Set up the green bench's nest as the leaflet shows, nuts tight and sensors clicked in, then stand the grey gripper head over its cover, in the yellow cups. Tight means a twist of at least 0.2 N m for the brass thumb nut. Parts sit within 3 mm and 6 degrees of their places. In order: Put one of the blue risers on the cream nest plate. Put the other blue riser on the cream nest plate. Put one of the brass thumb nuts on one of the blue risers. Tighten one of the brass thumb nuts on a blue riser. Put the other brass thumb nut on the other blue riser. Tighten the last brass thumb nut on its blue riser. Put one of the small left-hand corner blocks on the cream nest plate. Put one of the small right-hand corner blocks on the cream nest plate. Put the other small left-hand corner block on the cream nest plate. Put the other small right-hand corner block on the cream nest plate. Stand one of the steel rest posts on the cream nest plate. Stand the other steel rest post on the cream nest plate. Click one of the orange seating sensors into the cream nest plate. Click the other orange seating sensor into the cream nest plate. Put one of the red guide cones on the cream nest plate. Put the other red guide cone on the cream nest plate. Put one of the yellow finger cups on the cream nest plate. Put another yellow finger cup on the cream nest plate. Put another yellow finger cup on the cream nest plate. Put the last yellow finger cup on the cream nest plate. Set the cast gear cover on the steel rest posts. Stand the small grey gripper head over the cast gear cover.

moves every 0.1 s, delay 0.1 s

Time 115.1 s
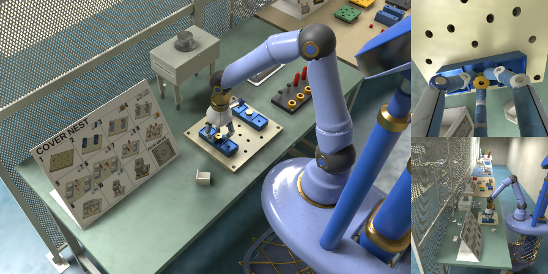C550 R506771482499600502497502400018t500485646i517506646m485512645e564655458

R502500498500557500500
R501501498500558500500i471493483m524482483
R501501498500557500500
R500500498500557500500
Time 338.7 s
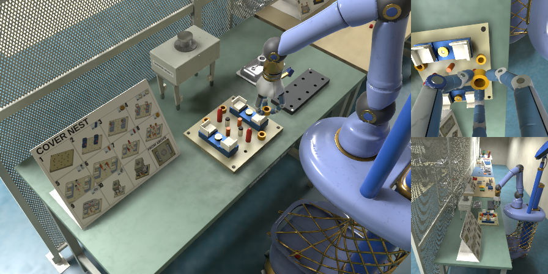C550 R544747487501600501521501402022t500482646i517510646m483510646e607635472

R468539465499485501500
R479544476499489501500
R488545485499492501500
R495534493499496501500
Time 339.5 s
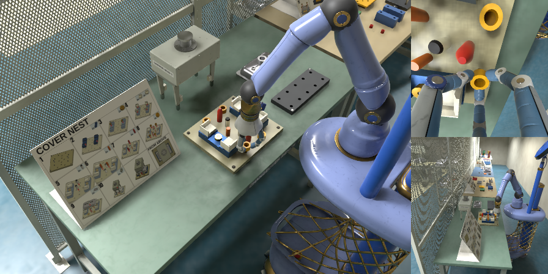C550 R530773471501600500544500410022t500482646i517510646m483510646e581646479

Rm518489489
Rm519489489
R500501501498500501500
R500502501497500501500
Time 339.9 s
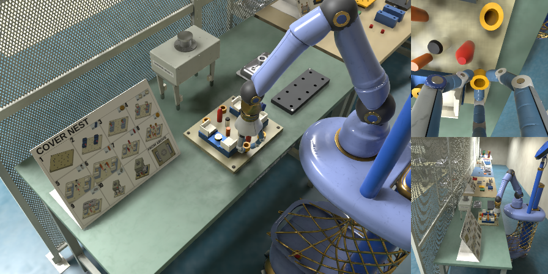C550 R530773471500600500544500410023t500481646i516511646m482509646e581646479

R501503501
R501504500
R500505500
R500506500
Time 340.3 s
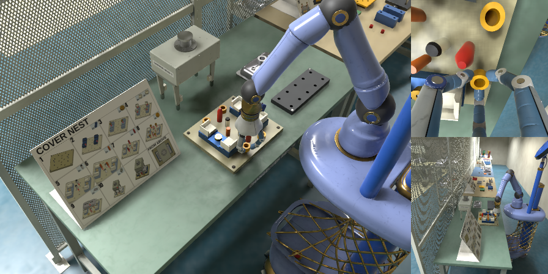C550 R530774471499600498544498410023t500481646i516511646m482510646e580647481

R500507500
R500507500
hold
R500501500
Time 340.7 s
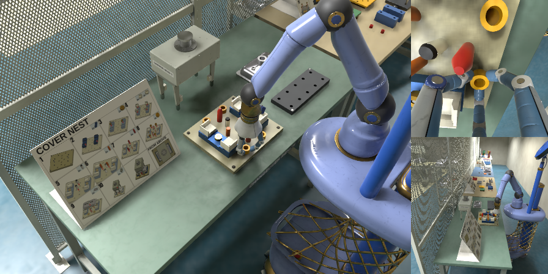C550 R530777471500600498544498410023t500481646i516511646m482510646e578648481

Rt500515493i482489490m521489488
Rt500514494i483490491m520490489
Rt500510495i487492493m515492492
Rt500503499i495498498m505497498
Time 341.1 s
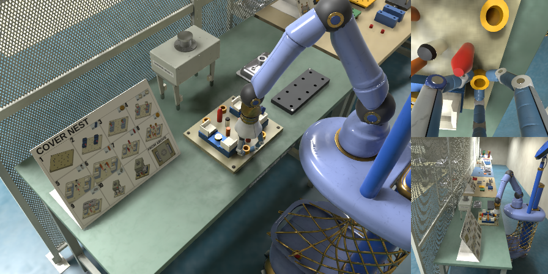C550 R530777471499600498544498410022t500482646i517510646m483510646e578649481

Rt500499500i500501500m499500500
Rt500499500i501501500m499500500
Rt500498500i501501500m499501500
Rt500498500i502501500m498501500
Rt500494500i505503500m495503500
Rt500494500i505502500
hold
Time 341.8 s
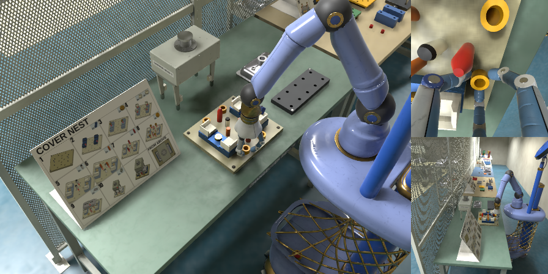C550 R530777471499600498544498410034t500476646i521513646m478512647e578649481

hold
R500498500t500499500
R500490500
R500479501
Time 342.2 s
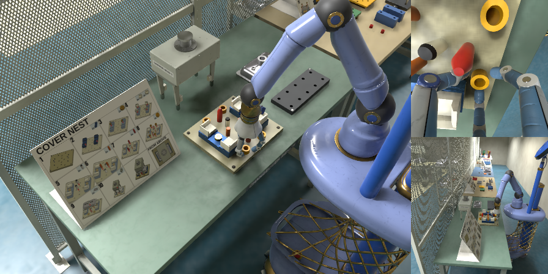C550 R530777471499600498544498410039t500473646i524514646m476514647e578648481

R500468502500501500500
R499461504500503499500
R497455512500505499500
R493453521500506499500
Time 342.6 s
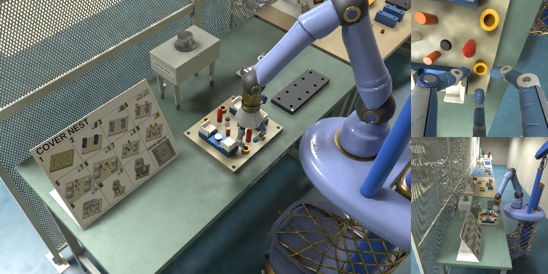C550 R529762473499600498542498409039t500472646i524514646m476514647e587643480

R488460535500508499500
R484471548500510499500
R486484559500512500500
R493494564500513500500
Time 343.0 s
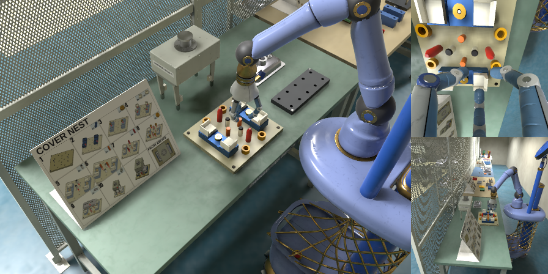C550 R524747489500600498530498405039t500472646i524514646m476514647e594640481

R504499564501514499500
R511500564501514500500
R516500562501515500500
R519500562501515500500e502505516
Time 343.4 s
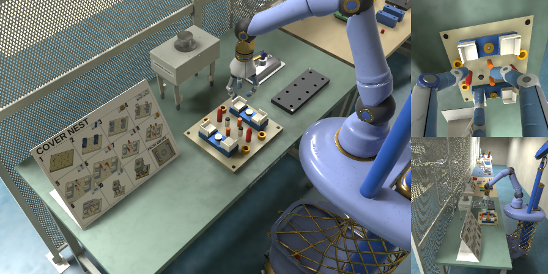C550 R527747515500600498511498401039t500472646i524514646m476514647e593643490

R521500562501515500500
R522500561501515500500
R523500560501515500500
R523500561501514500500
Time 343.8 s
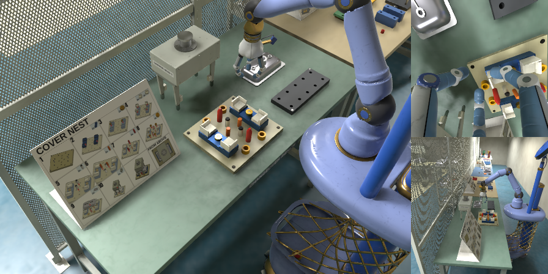C550 R535747541500600498489498401039t500472646i524514646m476514647e594646498

R524499560501513499500
R524500560501512500500
R524501558501511500500
R524503555501510500500
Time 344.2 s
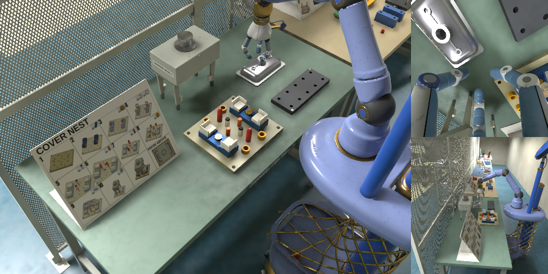C550 R545747566500600499471499404039t500472646i524514646m476514647e595652509

R520508548502507500500
R516514539502505500500
R511521526501504500500
R506524515501503500500
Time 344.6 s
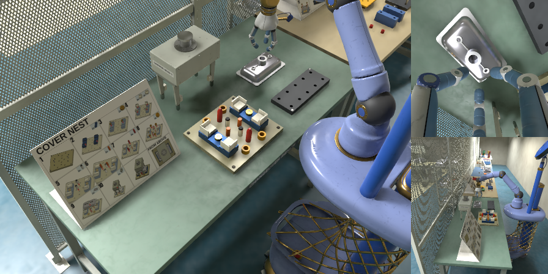C550 R553750584500600500462500408039t500472646i524514646m476514647e596660520

R503516506
R501506501
R500500500
hold
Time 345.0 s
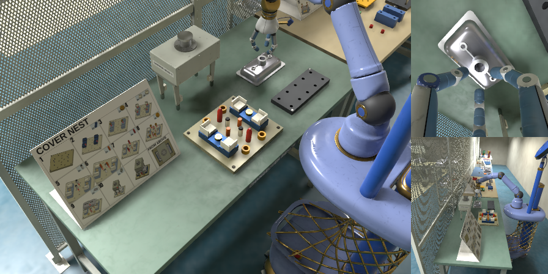C550 R555757588500600500459500409039t500472646i524514646m476514647e595664523

R500501500t500497500i503501500m498502500
R499510499t500491500i508504500m493504500
R499520500m493504500
R498527500
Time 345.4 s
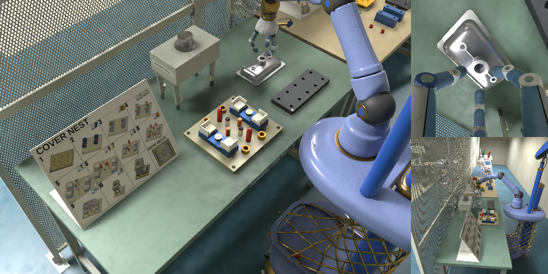C550 R554760588500600500460500409049t500467646i528516646m472516647e595665523

R499528500
R500523500500499500500
R500517500
R500509500
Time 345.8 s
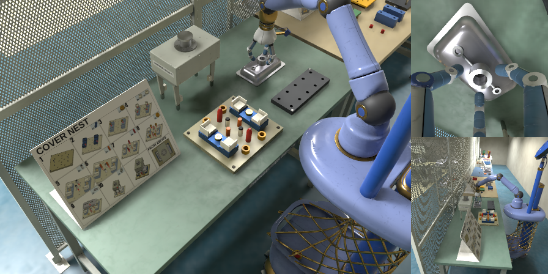C550 R554770588500600500460500408057t500463646i532518646m469518647e593669527

hold
hold
hold
Rt500505500i496498500m505497500
hold
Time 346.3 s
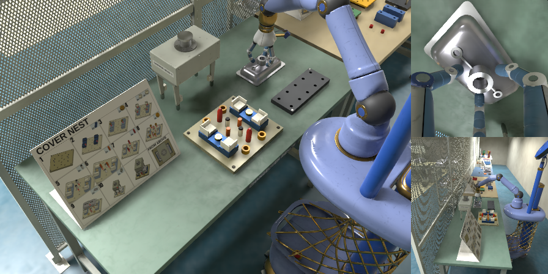C550 R554772588500600500460500408057t500463646i532518646m469518647e593670527

Rt500505500i496498500
Rt500505500i496498500m505497500
Rt500504500i496498500m505497500
Rt500504500i496498500
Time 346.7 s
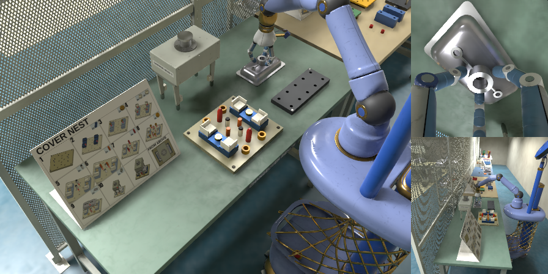C550 R554772588500600500460500408044t500470646i527516646m475515647e593670527

Rt500504500i496498500m505497500
Rt500504500i496498500m505497500
Rt500504500i496497500m500500499
Rt500499500i500499500m502499499
Rt500508497i489493495m513493494
